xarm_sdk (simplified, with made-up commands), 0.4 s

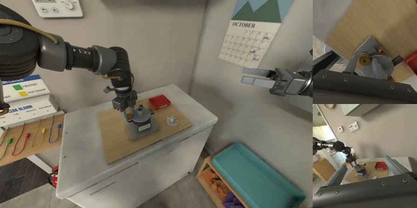R 444 -386 377, 69 72 -7, 71 -70 -11, 110. L 573 39 141, 0 0 -100, 76 -65 0, 41. Base. Camera 135 -16 549, 77 -15 -62, -19 -98 0
right.set_servo_cartesian([444.4, -386.2, 376.8, -122.1, -82.4, -12.1])
right.set_gripper_position(850)
left.set_servo_cartesian([573.3, 39.4, 141.1, -179.8, 0.1, 49.3])
left.set_gripper_position(313)
base.move(0.0, 0.0, 0.0)

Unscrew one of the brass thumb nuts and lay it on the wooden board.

right.set_servo_cartesian([444.4, -386.4, 376.9, -122.1, -82.4, -12.1])
left.set_servo_cartesian([573.8, 40.0, 141.2, -179.9, 0.3, -7.3])
